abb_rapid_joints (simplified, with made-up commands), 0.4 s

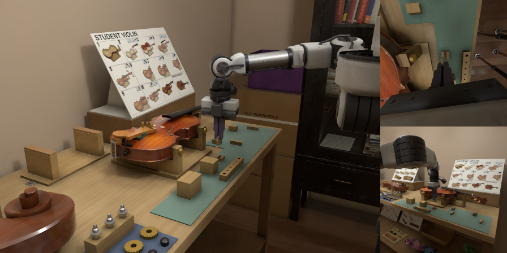R joints 90 100 -93 114 -82 83 -68, 618 -248 74, 0 0 -100, -100 -2 0, 3. Torso joints 626. Base. Camera 336 758 464, 33 -88 -33, -94 -35 0
MoveAbsJ [90.3,100.3,-93.0,113.9,-81.8,83.0,-68.2], v10, fine, tool0;
g_MoveTo 2.7;
Set_torso [626.4];
Set_base [0.0,0.0,0.0];

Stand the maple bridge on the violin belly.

MoveAbsJ [82.6,103.1,-86.4,105.5,-76.2,90.2,-95.1], v300, fine, tool0;
g_MoveTo 0.3;
